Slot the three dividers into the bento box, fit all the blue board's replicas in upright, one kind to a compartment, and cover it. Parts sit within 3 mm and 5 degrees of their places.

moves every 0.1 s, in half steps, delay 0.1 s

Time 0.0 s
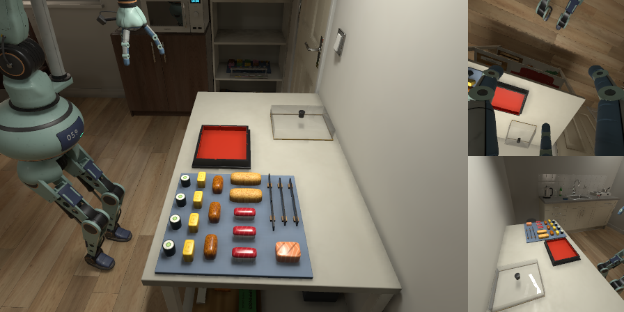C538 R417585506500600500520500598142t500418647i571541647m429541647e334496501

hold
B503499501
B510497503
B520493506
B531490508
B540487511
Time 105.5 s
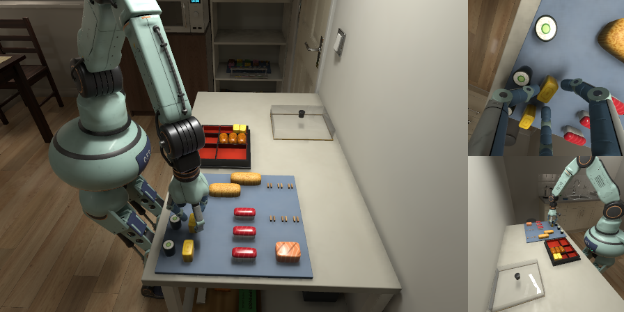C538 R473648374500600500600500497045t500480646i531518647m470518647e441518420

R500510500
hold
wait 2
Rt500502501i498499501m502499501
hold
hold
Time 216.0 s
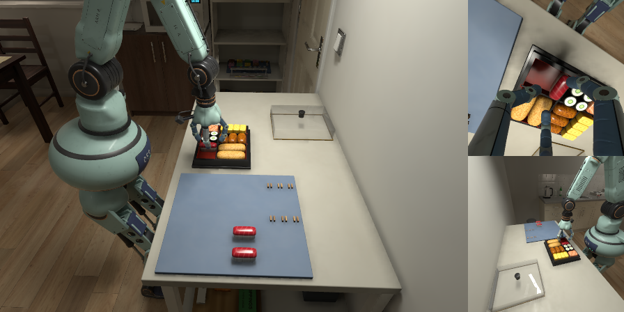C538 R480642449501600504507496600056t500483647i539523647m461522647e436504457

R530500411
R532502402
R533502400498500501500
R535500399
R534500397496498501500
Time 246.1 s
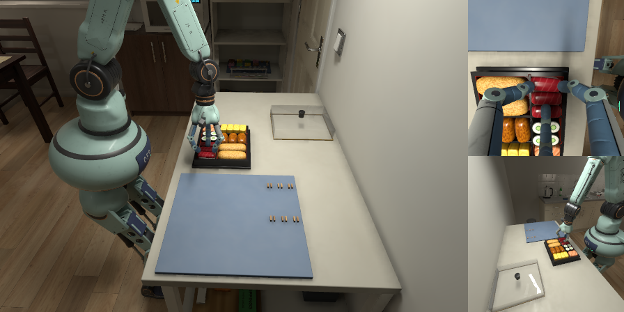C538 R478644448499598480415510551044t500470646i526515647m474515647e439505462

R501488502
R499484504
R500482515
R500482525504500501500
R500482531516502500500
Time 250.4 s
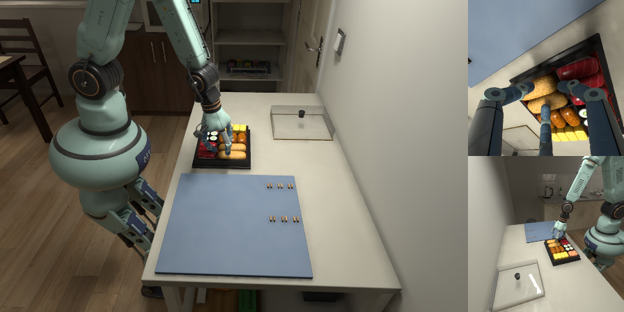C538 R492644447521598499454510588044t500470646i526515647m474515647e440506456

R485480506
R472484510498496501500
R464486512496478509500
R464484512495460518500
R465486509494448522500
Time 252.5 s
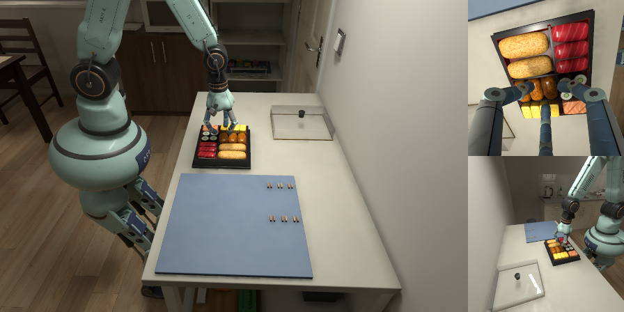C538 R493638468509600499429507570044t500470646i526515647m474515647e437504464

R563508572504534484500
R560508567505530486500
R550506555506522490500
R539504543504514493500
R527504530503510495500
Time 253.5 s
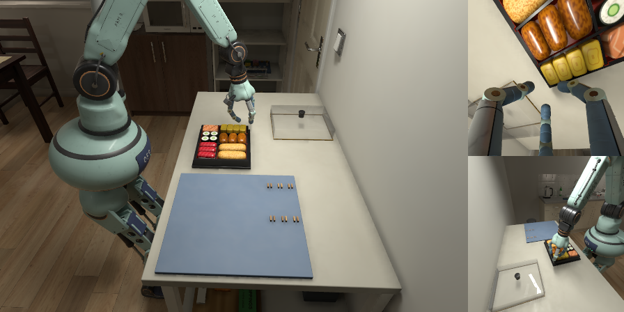C538 R512640489520598499454510588044t500470646i526515647m474515647e448511474

hold
R499508498
R499514498
R500516500
R501512502499500498500
R500508500
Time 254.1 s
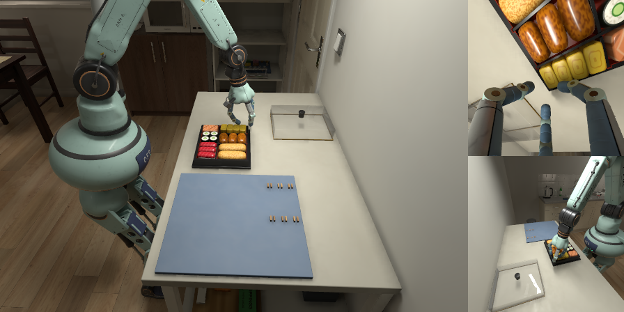C538 R512643489520598499454510588044t500470646i526515647m474515647e449512474

hold
hold
R498500501
hold
R498500501
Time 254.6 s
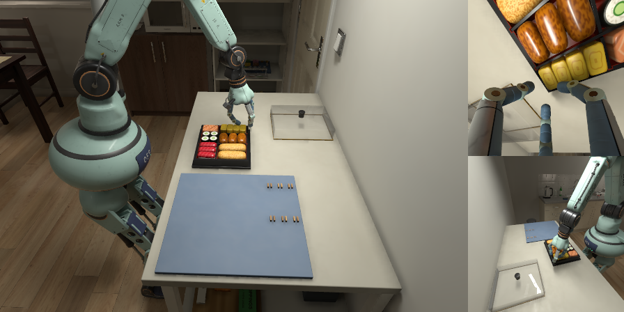C538 R512644489521598499454511588043t500470646i525515646m474515647e450512474

hold
hold
R500498500i501501501
R502494499
R502490499
R500488500
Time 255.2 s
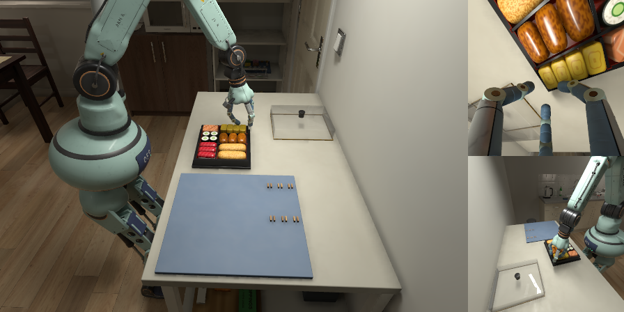C538 R512643489521598499454511588044t500470646i526515647m474515647e449512474

R496486495501504502500i500500499
R494486491503510503500
R495488491505526505500
R496490493508544508500
R499492496509552510500
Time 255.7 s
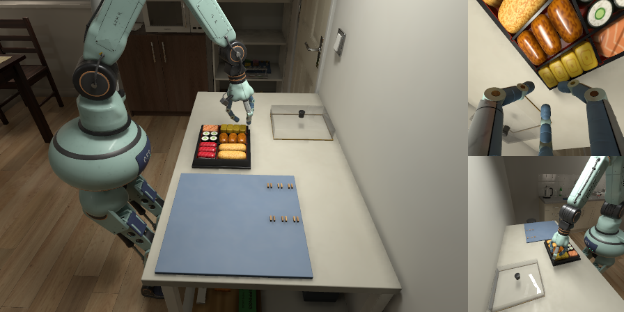C538 R511639487518598500467507594044t500470646i526515646m474515647e447510473

R499494496507554511500
R499496496507552511500
R498496494505552511500
R498494494505554511500
R497494497503554512500
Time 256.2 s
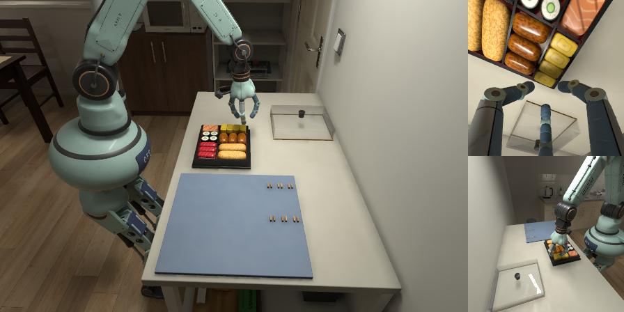C538 R510638486508600499516499599044t500470646i526515646m474515647e448511472

R497494497503552510500
R498494494501546510500
R499496496502528506500
R499498498501510502500
hold
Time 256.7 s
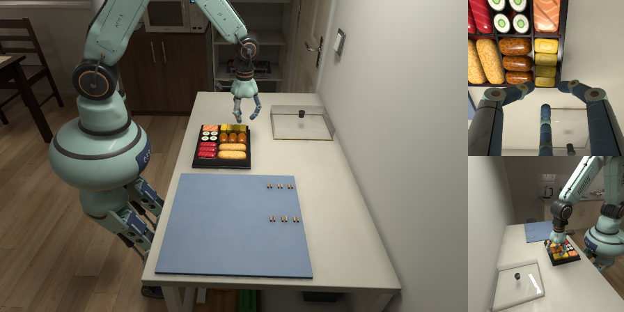C538 R510636485500600500552500585044t500470646i526515646m474515647e450512472

hold
hold
R498502486
R496504470501500502500
R493506452500500506500
R493508436501500510500
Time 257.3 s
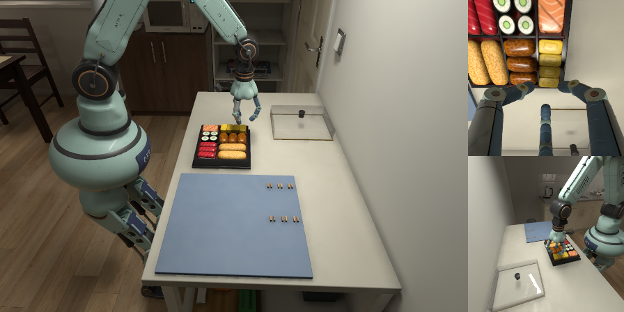C538 R509637483500600500552500585044t500470646i526515646m474515647e450512470

R493510419502502514500
R490510409500502516500
R489512406498502517500
R491510413498500515500
R490508424499500513500
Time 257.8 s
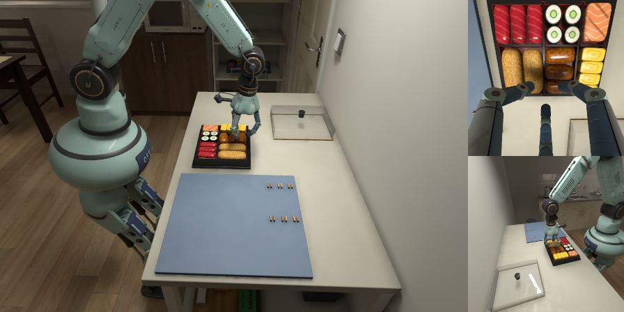C538 R506639460487599501553506585044t500470646i526515646m474515647e454515461

R493506442500500508500
R495506458499500504500
R497504474499500502500
R499502488
hold
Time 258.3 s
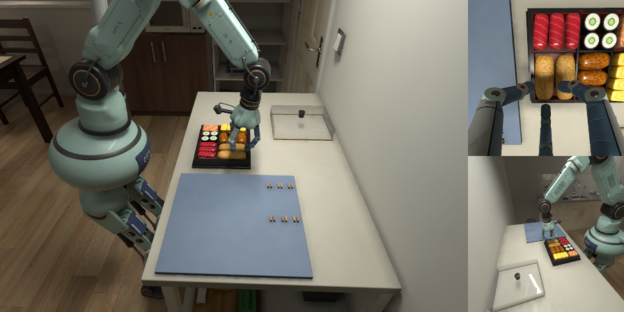C538 R504641445480598501552510585044t500470646i526515646m474515647e457518455

hold
hold
hold
R500506500
R500514500
R500520500
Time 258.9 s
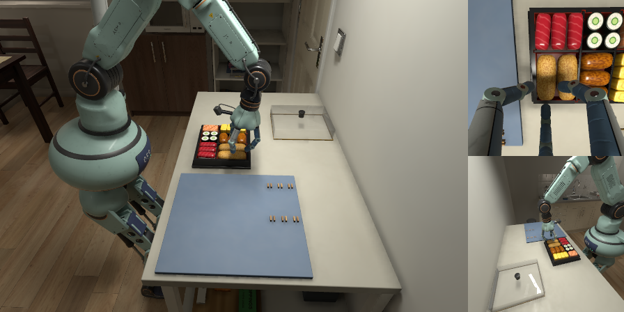C538 R504642445480598501552510585044t500470646i526515646m474515647e457518455

R501520502
R500514500
R500506500
R498502501500498500500
hold
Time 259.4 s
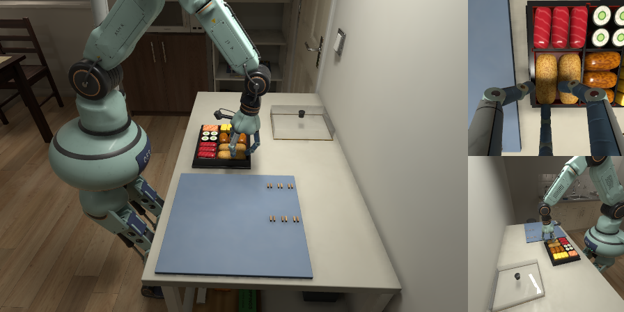C538 R504645445479598501552510585044t500470646i526515646m474515647e459520454

R498500499
R496500499
hold
R500498500
R502496499
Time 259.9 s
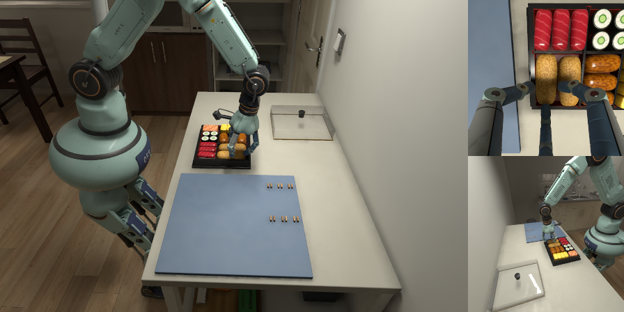C538 R503646445479598501551510585044t500470646i526515646m474515647e459520454

R504494499
R502486501
R498478501
R492478500
R485482498501494498500
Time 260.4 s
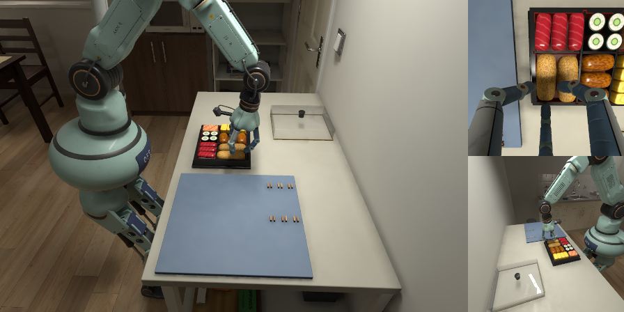C538 R503642445479598501551510585044t500470646i526515646m474515647e457518455

R483484498504476491500
R481486499506460484500
R484488500505454482500
R485488500505454480500
R487488499504456482500
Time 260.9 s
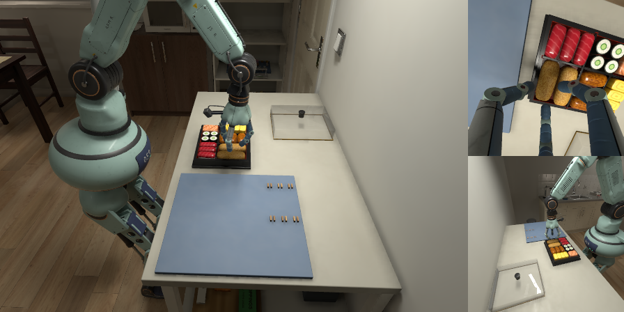C538 R499638445491600500525502597044t500470646i526515646m474515647e449511455

R487490499501466487500
R494494500500480492500
hold
hold
R500500500
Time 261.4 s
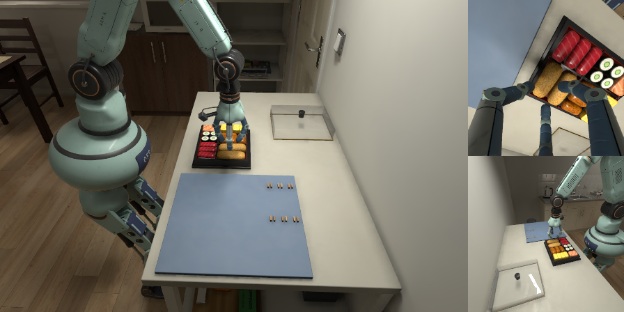C538 R498636445500600500504500600044t500470646i526515646m474515647e442507456

hold
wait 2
R497502513501504502500
R495502526501506502500
R491504542499510504500
R488504555500516506500
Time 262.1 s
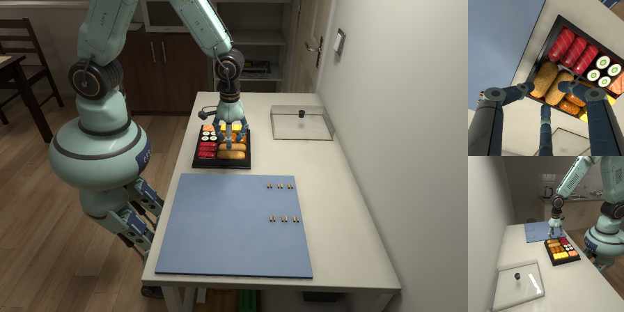C538 R497637447499600500506500600044t500470646i526515646m474515647e442507457

R486506570499522511500
R483508581499530513500
R481510590498536515500
R481508590498536515500
R482508586497534513500
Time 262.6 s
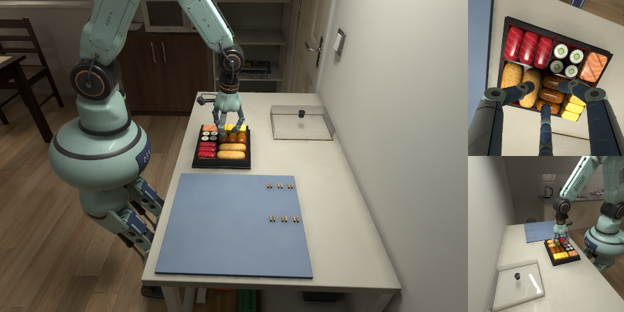C538 R493638467490599500529503596044t500470646i526515646m474515647e445508464

R485508575497528511500
R488508561498520509500
R489506551500514506500
R491502536499508504500
R496502522501504502500
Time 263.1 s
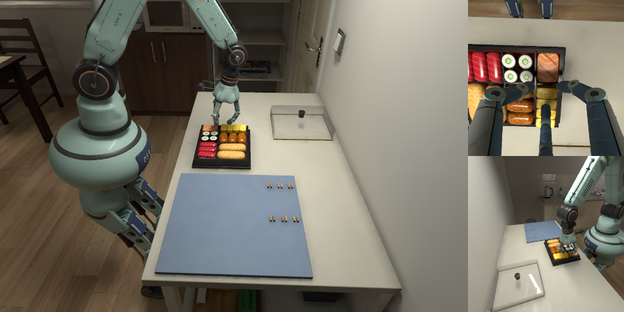C538 R488640486480598500550510586044t500470646i526515646m474515647e448511472

R499502511
hold
hold
hold
hold
R498500484498504499500
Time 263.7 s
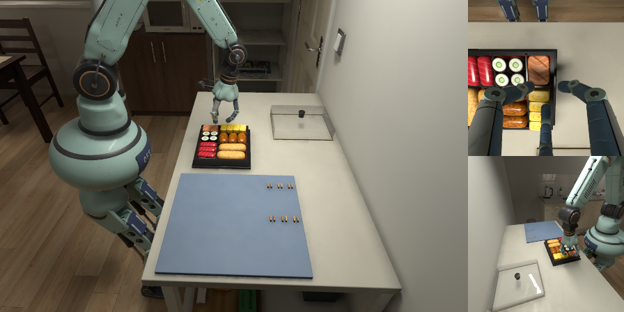C538 R488641489479598501552510585044t500470646i526515646m474515647e448511474

R497500466495506497500
R496500447495510495500
R494500431492516494500
R491500413487522491500
R490500403482528486500
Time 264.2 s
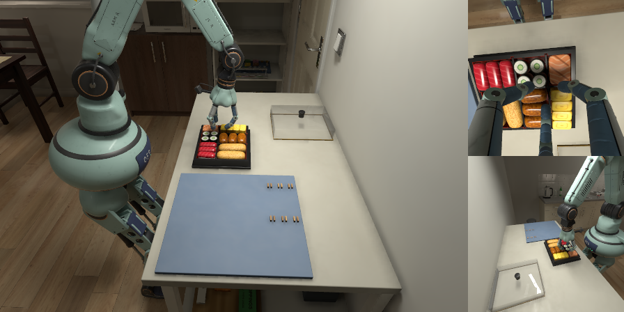C538 R487641476483599497561512579044t500470646i526515646m474515647e446510469

R490500395479532485500
R490502393481534482500
R491502397483532482500
R490500403484526486500
R492500417487520489500
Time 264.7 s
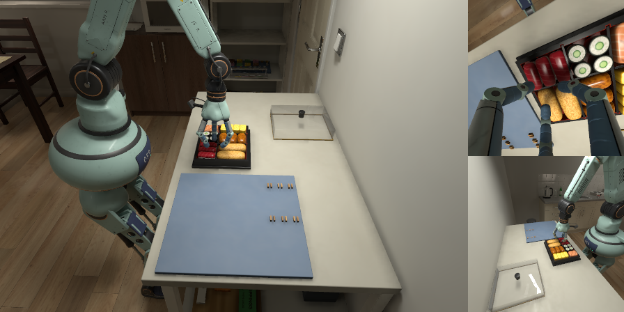C538 R484641448495599485582513555044t500470646i526515646m474515647e441506461

R495500437491514490500
R496500455494508493500
R496500470497506497500
R498500486
R501500496498500501500
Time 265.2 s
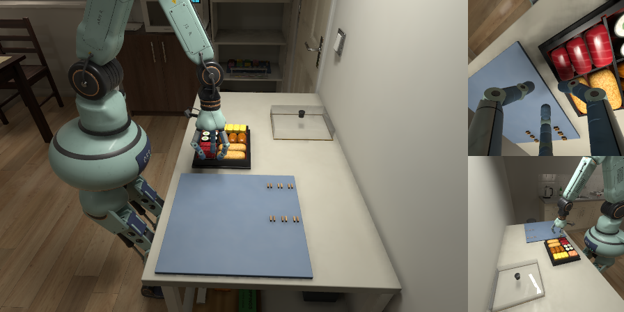C538 R483641434499598480588510546044t500470646i526515646m474515647e439505456

hold
hold
hold
R499506498
R499512496
R499516498
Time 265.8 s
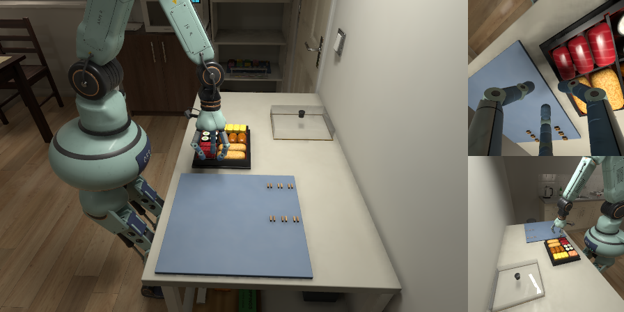C538 R483642434499598480588511546044t500470646i526515646m474515647e440506456

R500518500
R498514501
hold
R500500500
R501500502
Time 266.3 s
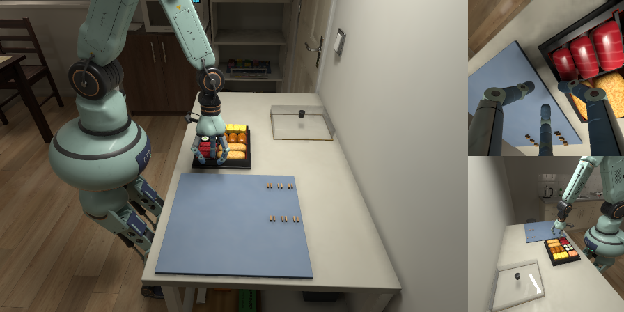C538 R482645433499598480588511546044t500470646i526515646m474515647e442507455

R501500504
R501500504
hold
hold
R499498498
R499494498
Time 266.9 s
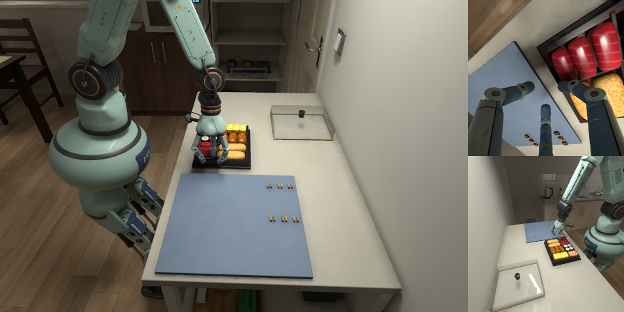C538 R483645434499598480588511546044t500470646i526515646m474515647e443507456

R499486498
R499478502
R494474510
R490474515500502500500
R490476517503520495500
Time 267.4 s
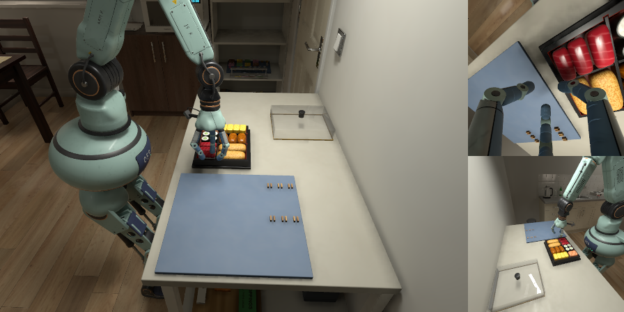C538 R482641434499598480588510546044t500470646i526515646m474515647e438505457

R490478515508540492500
R491480511510552491500
R494484508512558491500
R496486509512560492500
R494488510513558494500
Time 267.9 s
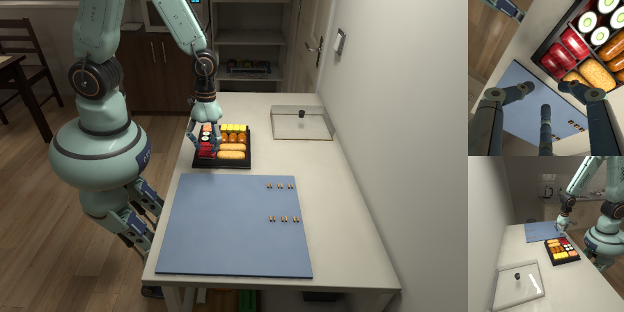C538 R480635438500599487599502511044t500470646i526515646m474515647e431502458

R494486508511560495500
R494486508511558495500
R492486510512552497500
R492486510508544500500
R497490505504526501500
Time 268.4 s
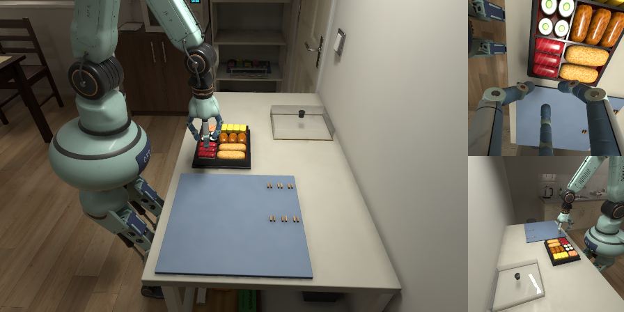C538 R478631441500600498591499458044t500470646i526515646m474515647e427500458

hold
hold
hold
hold
R513502509500498500500
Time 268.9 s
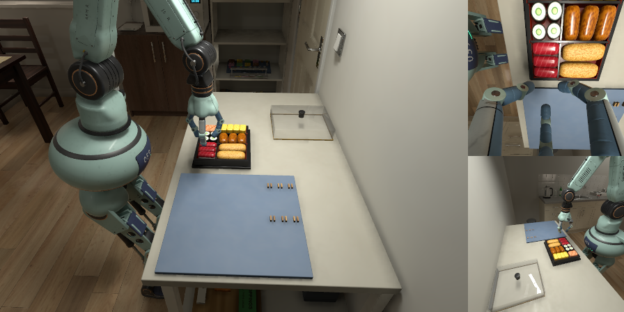C538 R477630442500600500585500448044t500470646i526515646m474515647e425499458

R526502518
R541504528500496500500
R553504535500494500500
R564504545500490500500
R574506552501488498500
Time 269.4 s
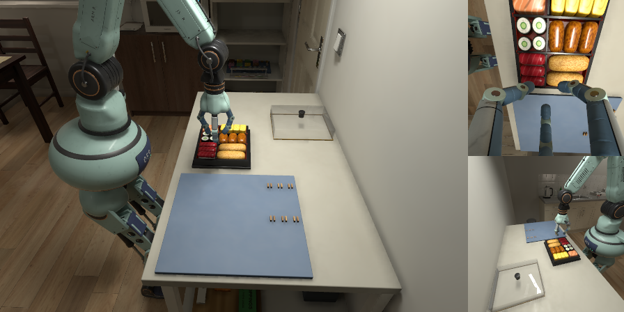C538 R487631449499600500587500451044t500470646i526515646m474515647e431501458

R584506558501486498500
R586506557500486500500
R589506561500484500500
R587508561502484499500
R589506561501482498500
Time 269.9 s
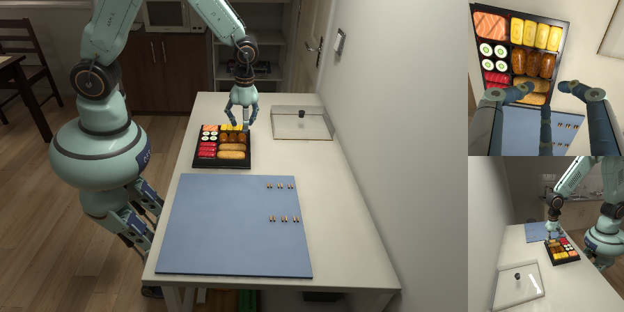C538 R511632465499600499593501464044t500470646i526515646m474515647e446509463

R588506559501482498500
R586506557501482498500
R586508557501482498500
R587508559500482500500
R587508559500484500500
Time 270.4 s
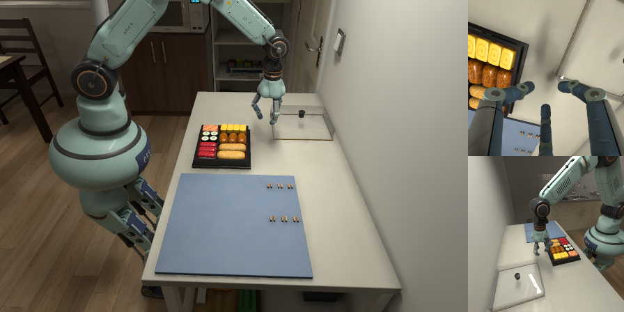C538 R534634481500600500598500480044t500470646i526515646m474515647e461522470

R589506561501484498500
R587506559501484498500
R582506557501488498500
R576506552501490498500
R565504542499492498500
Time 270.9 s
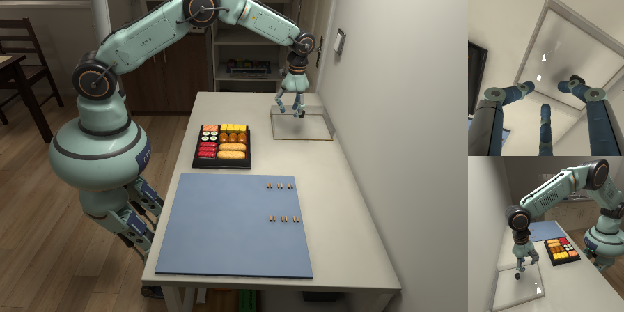C538 R557636497499600500600501494044t500470646i526515646m474515647e476542478

R553504533499494498500
R535502524
R523500515501498498500
R512498507
hold
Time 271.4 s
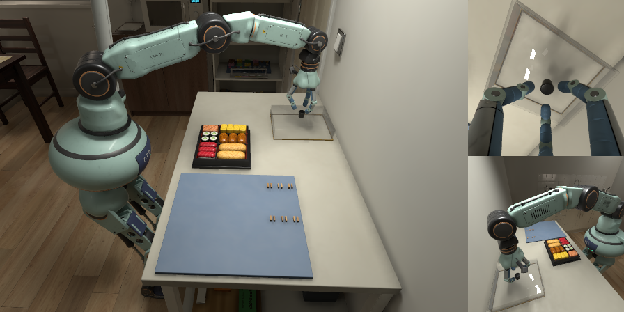C538 R568636504500600500600500498044t500470646i526515646m474515647e484563483

hold
hold
hold
R500510500
R500522500
R502528499
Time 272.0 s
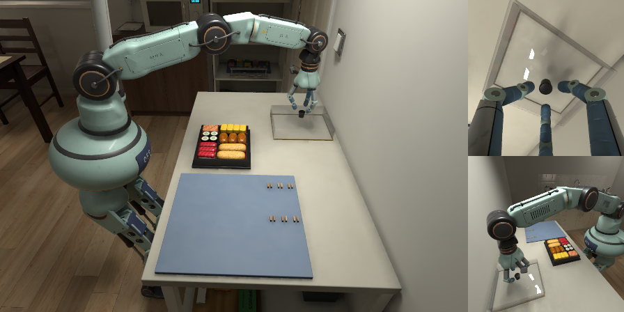C538 R568637504500600500600500498044t500470646i526515646m474515647e484563483

R502526499
R500524500
R500520500
hold
hold
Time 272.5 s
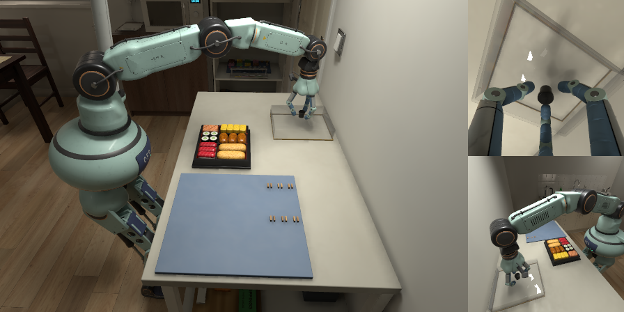C538 R568644504500600500600500498044t500470646i526515646m474515647e485566483

hold
hold
Rt500504501i497498501m505498500
hold
Rt500505500i496498500m505498500
Rt500506500i495497500m505497500
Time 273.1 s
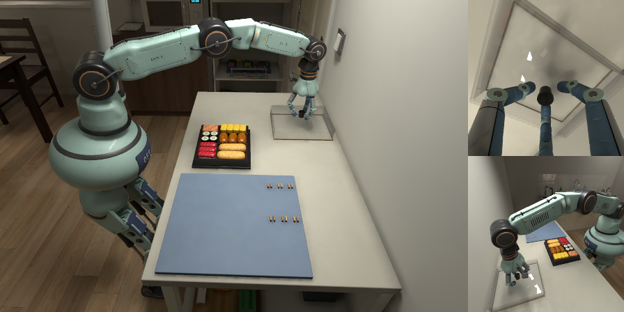C538 R568644504500600500600500498039t500473647i525514647m477513647e485566483

Rt500506500i495497500m505497500
Rt500506500i495497500m505497500
Rt500506500i495497500m505497500
Rt500506500i495497500m505497500
Rt500501500i495497500m505497500
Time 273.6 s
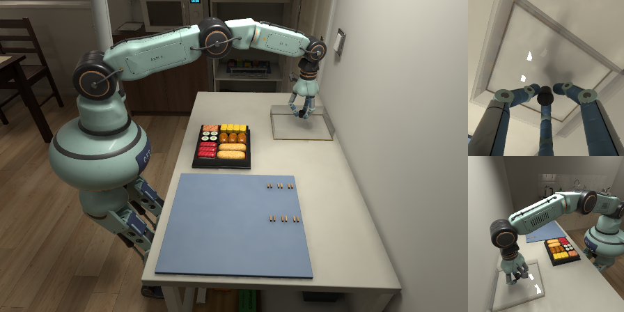C538 R568644504500600500600500498023t500481647i518511647m484510647e485566483

Ri495497499m501499499
R500502500t500506497i495497497m506496496
Rt500516493i485492491m516490490
Rt500519491i481489488m521488487
Rm520488488
Rt500516492
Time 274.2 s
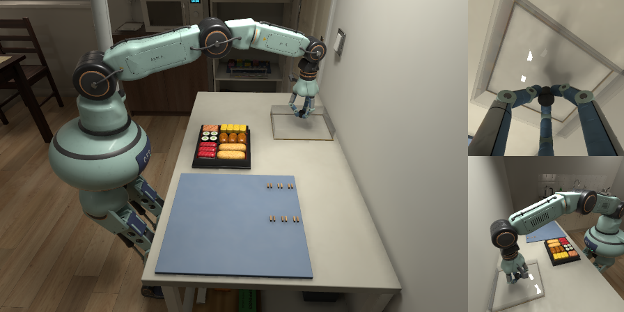C538 R568644504500600500600500498016t500484647i514508646m486509646e485566483

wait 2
R500484500
R500468500
R500450500500500500500t500517491i480488487m520487487
R498440499t500519490i478487486m523486485
R488444493500498500500t500521488i476485483m525484482
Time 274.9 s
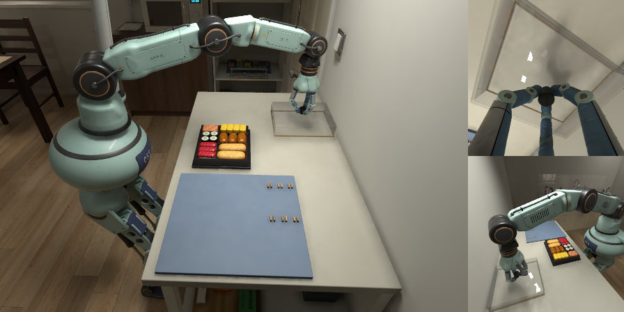C538 R568639503500600500600500498016t500484647i514508646m486508646e484564483

R474456486500494500500t500522488i475485482m526484482
R455472479500484500500
R440488471501476502500
R426496464501464502500
R419498460500454500500
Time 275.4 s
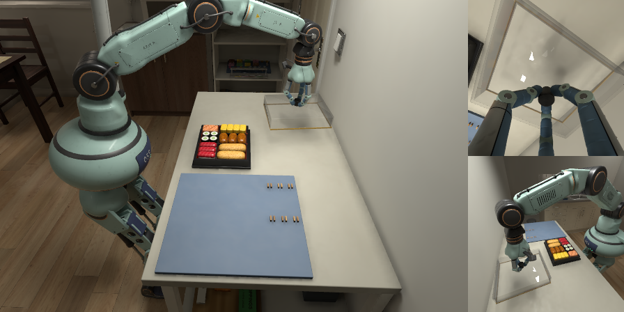C538 R559629499500600500600500509016t500485646i514508646m487508646e477545480

R414496457500448500500
R416498458499446502500
R417498460499442502500
R422498463501442502500
R424496463501444502500
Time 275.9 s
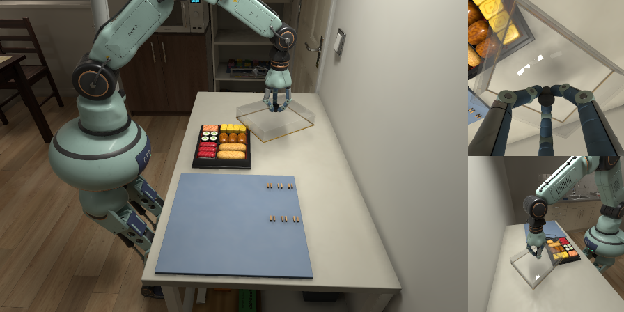C538 R537630488501600500584499555016t500485647i514508646m487508646e463523473

R426498462499444502500
R424498463499442502500
R422498463501444502500
R416496458500444500500
R414496457500446500500
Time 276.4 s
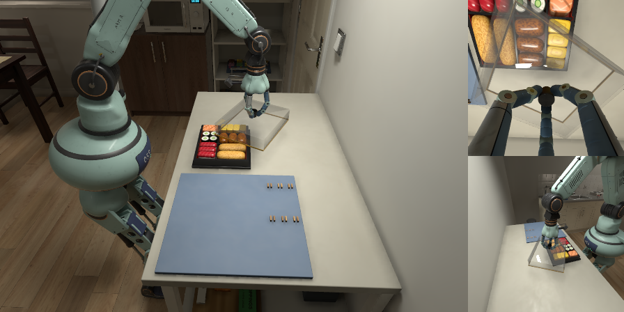C538 R516630478500600500544500590016t500485646i514508646m487508646e449512468

R421498461499454502500
R430498465499464502500
R445498472499474502500
R454498477500482500500
R465502485
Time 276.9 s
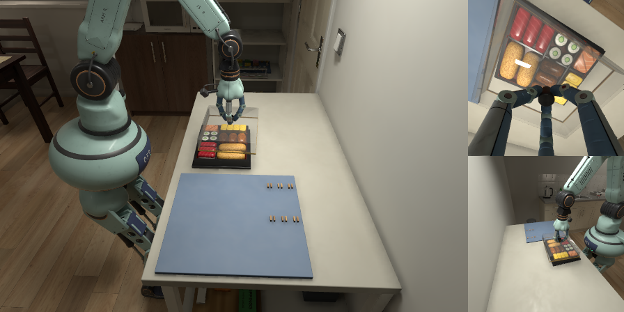C538 R496629468500600500507500600016t500485647i514508646m487508646e436504464

R477502490
R488502495499500502500
hold
hold
hold
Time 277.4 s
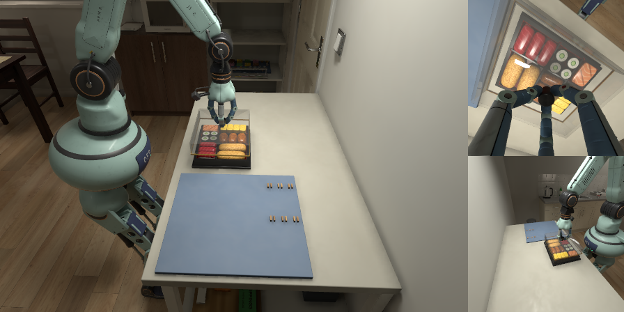C538 R491630466500600500503500600016t500485647i514508646m487508646e433502464

hold
R499504498
R499510498501500498500
R499514496
R497514497501500498500
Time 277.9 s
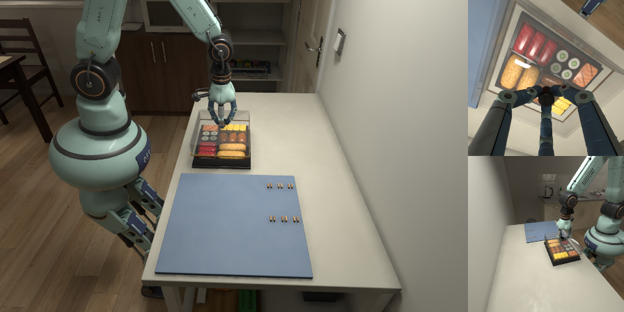C538 R491632465501600500503500600016t500485647i514508646m487508646e434503463

R498512499503500497500
R498510499
R500506500
R501502502m525483482
R503500503
